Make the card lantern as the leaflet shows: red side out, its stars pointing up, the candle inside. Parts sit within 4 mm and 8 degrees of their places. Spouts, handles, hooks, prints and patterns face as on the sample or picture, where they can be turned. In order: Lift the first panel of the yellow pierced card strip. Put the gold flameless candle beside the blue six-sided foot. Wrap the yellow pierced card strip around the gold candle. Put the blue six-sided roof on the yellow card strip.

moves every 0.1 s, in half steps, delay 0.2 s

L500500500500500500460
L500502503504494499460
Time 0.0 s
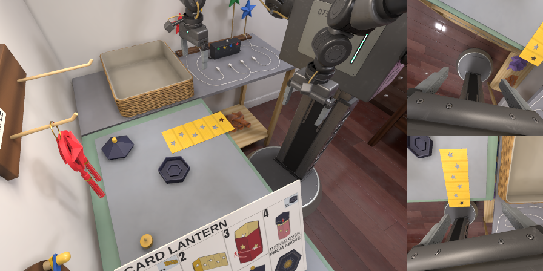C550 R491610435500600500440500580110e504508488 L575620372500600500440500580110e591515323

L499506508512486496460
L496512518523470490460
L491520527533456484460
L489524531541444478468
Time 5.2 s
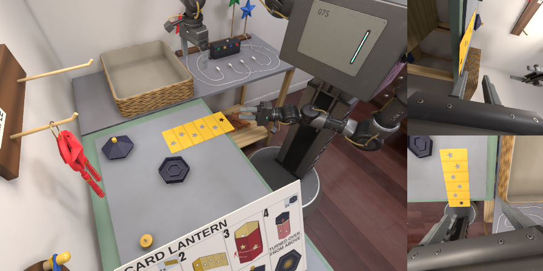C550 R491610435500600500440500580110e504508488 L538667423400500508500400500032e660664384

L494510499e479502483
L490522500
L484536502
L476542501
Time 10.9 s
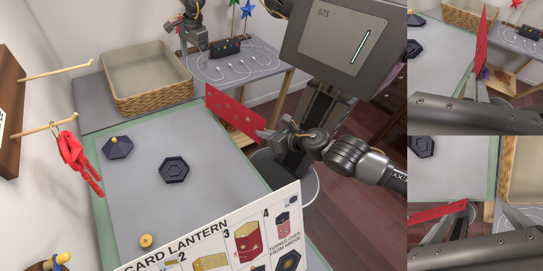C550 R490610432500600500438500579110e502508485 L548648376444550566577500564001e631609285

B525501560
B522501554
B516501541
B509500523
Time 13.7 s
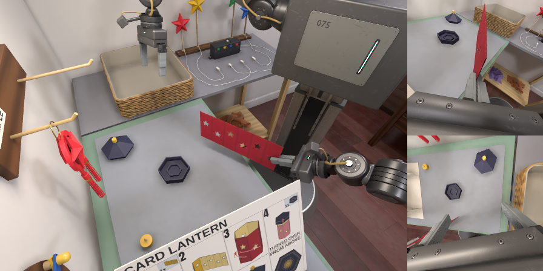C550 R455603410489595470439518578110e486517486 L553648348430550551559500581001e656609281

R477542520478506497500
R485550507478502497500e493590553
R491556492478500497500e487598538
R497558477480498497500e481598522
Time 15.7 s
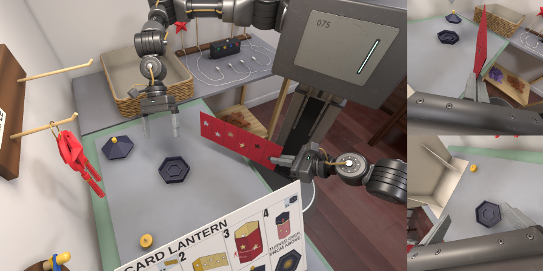C550 R464635361508572431411536528110e462575470 L553648348430550551559500581001e656609281

R507484460503484523500e494462449
R502484466501486522500e496464455
R499484473503488520500e498464458
R496484478503490518500e500464464
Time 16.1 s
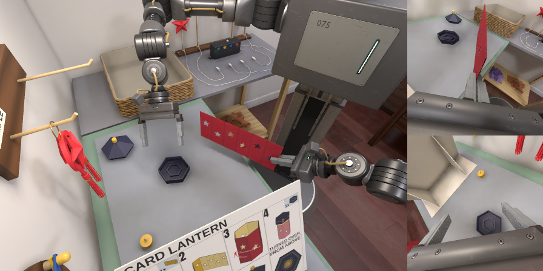C550 R466632350505574433403520516110e460568458 L553648348430550551559500581001e656609280

R497486482502490516500e502468473
R495486484503492513500e501476479
R496488488501496512500e502478483
R497492492502498509500
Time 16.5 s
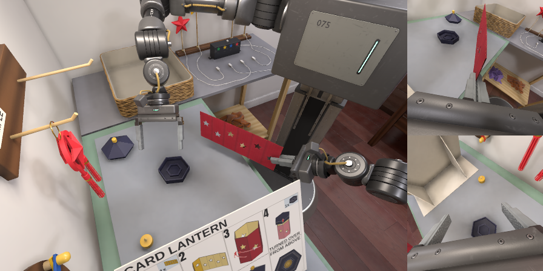C550 R466629346500576435401507508110e460561451 L553648348430550551559500581001e656610281

R498496497501498504500
hold
hold
hold
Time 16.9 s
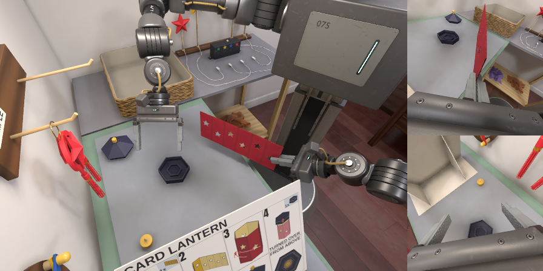C550 R465627344497577436400500505110e460557448 L553648348430550551559500581001e656610280

R497506487503502500460
R494514469504506499460
R488526441506510498460
R483538422509514498460
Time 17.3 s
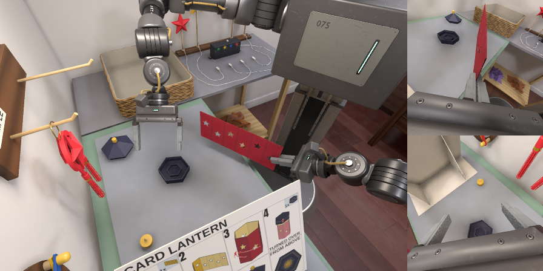C550 R464628343497577436400500505110e460557447 L553648348430550551559500581001e656610280

R480546409512516499472e517510381
R478550406512516499500e526512376
R478552406510518497500e535520375
R479556407509518498500
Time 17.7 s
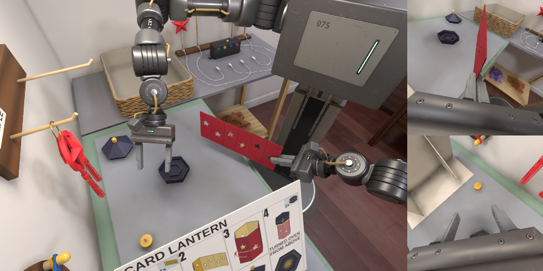C550 R462634331493580440401501513069e462559428 L553648348430550551559500581001e656609280

R479560407510518500500
R477564411510518500500
R480566422510518500500
R484568434508518501500
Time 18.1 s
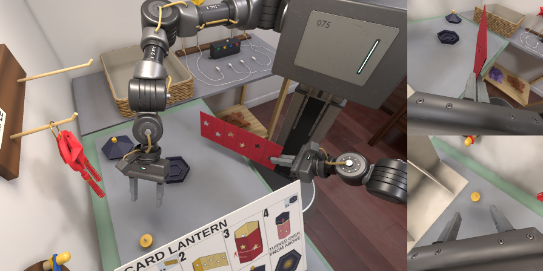C550 R456647309488585449404502526062e470565402 L553648348430550551559500581001e656609281

R490556455506514501500
R493540475503508500500
R494520489501504502500
hold
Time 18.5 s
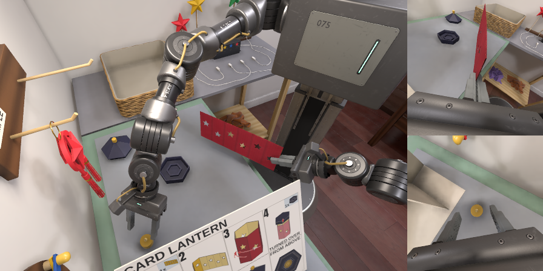C550 R453659296483588456407500536062e486578381 L553648347430550551559500581001e656609281

hold
hold
hold
R500508500
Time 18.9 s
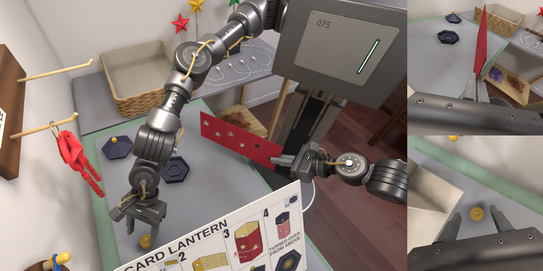C550 R453663294481588457408500539062e490581378 L553648348430550551559500581001e656609281

R500516500
R502532499
R502542499
R502546499
R500540500
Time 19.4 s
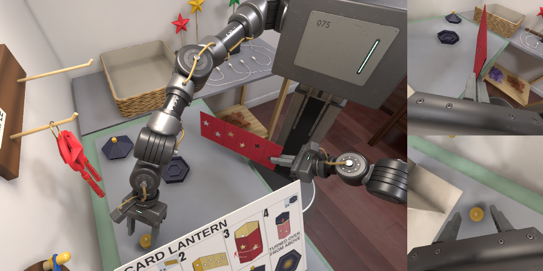C550 R452665293481588457408500539062e491584377 L553648348430550551559500581001e656609281

R502528499
R500518500
hold
hold
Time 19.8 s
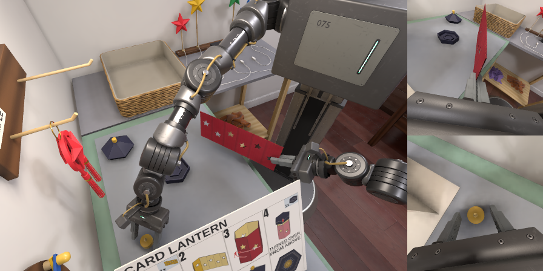C550 R453674293482588457408500539062e497591374 L553648348430550551559500581001e656609281

hold
R500500500500500500469
Re494494502
hold
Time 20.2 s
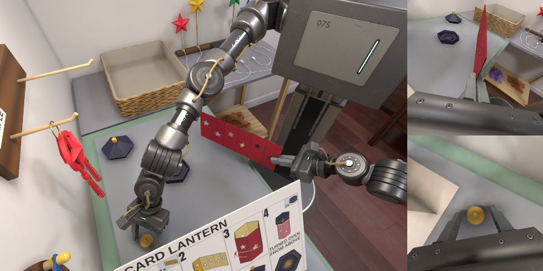C550 R453675293481588457408500539062e498592374 L553648348430550551559500581001e656609281

hold
hold
R500500503500500500493
hold
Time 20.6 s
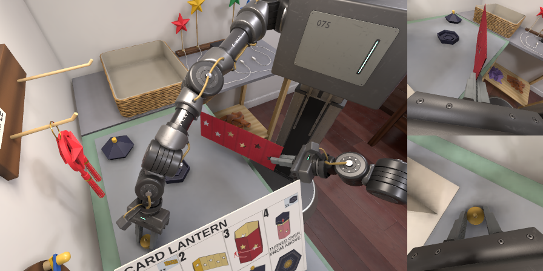C550 R453675293481588457408500539035e497592374 L553648348430550551559500581001e656609281

hold
R500500500
hold
hold
R500488500
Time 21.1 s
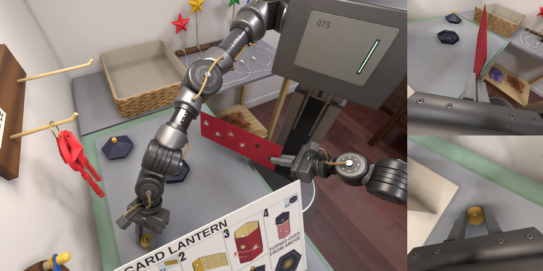C550 R453675293481588457408500539035e497591374 L553648348430550551559500581001e656609281

R501478504
R503462518500496500500
R511454537500492500500
R519456564500484500500e405448593
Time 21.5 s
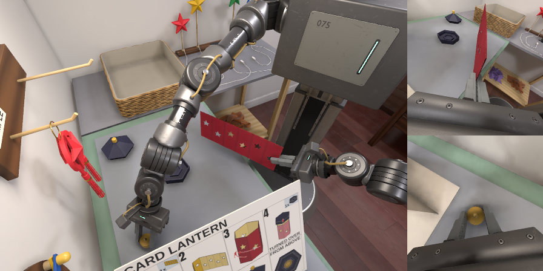C550 R453673293481588457408499539035e494589375 L553648347430550551559500581001e656609281

R527464590500478497500
R527470608499474498500
R528476612499474498500
R528484615502474499500
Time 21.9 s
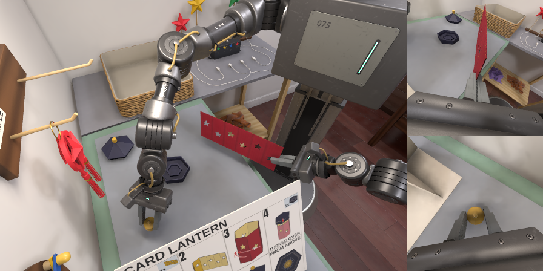C550 R456666303484588456405499532035e476578393 L553648347430550551559500581001e656610280

R528488615502474499500e456476610
R528494618502472499500e464478614
R529500616502472499500e472484608
R527512610502474499500
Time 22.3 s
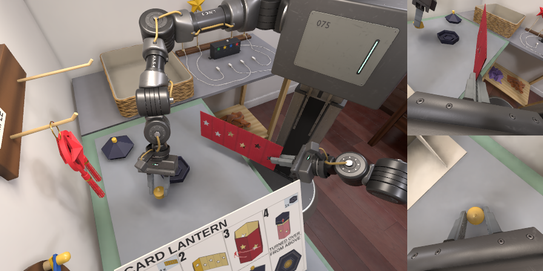C550 R462661328493588453401499512035e464573417 L553648348430550551559500581001e656609280

R526522596502476499500
R520526568502482499500
R513526543502488499500
R507516520500494500500
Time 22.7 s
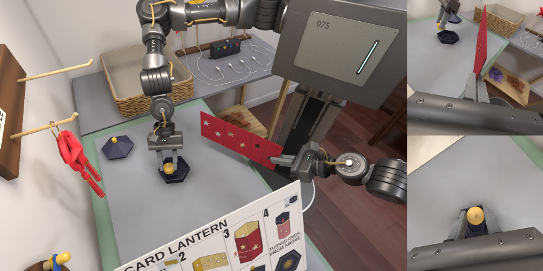C550 R468662351502588453400499494035e460572438 L553648348430550551559500581001e656610280

hold
R500500500500498500500
hold
hold
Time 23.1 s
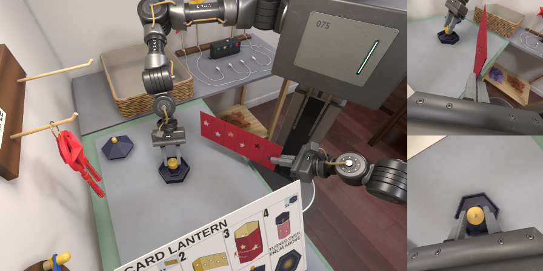C550 R469665356505588453401499488035e459574443 L553648348430550551559500581001e656610280

hold
R502506499
R502512499
R503520500
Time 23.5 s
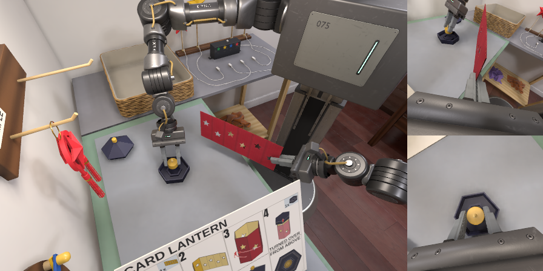C550 R469665356505588453401499487035e459574443 L553648348430550551559500581001e656610280

R501524502
R500522500
R500518500
R500514500
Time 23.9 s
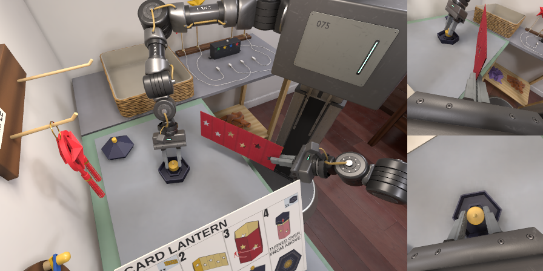C550 R470670356505588453401500487035e460576442 L553648348430550551559500581001e656610280

R500512500
R500508500
R501506502
hold
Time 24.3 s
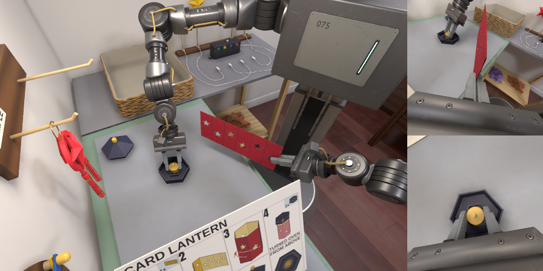C550 R470673356505588453401499487035e460578441 L553648348430550551559500581001e656610280

hold
hold
R500500500500500500511
hold
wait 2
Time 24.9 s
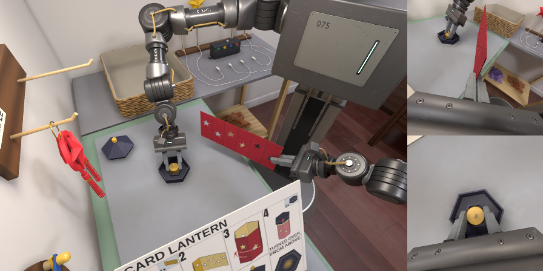C550 R470673356505588453401499487035e460578441 L553648348430550551559500581001e656610280

R500494500
R500484500e499482498
R499468498501496502500e498474501
R499450496502490506500e498468501
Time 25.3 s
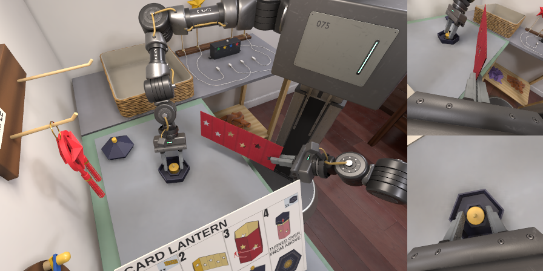C550 R470673356505588453401499487046e460578441 L553648348430550551559500581001e656610280

R497438492503474513500e496458495
R492430486503452523500e500446487
R489432483506434531500e504442472
R485430481508424537500e508436461 L500498500
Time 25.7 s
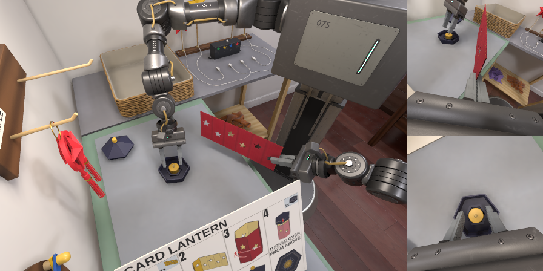C550 R469664355505589455402495479046e459571441 L553648348430550551559500581001e656609281

R485426484509420538494e511432461 L496492501
R486424488510416535500e514428466 L489484506
R488422494510416533500 L477474510500498500500
R484422499512414531500 L467468516
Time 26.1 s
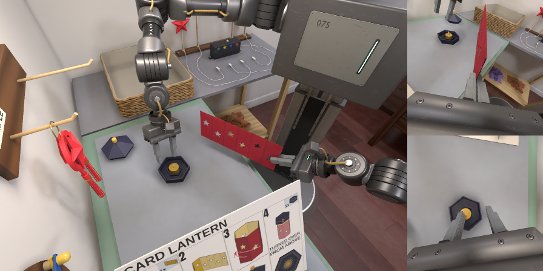C550 R466649352505592462429476433046e461559435 L553647348430550551559500581001e656609280

R486420505510414530500e516444485 L456466519500498500500
R486422511511412527500 L449472522
R487426520510412525500e515456496 L446476524500496500500
R487428525510412523500e515456503 L444480526
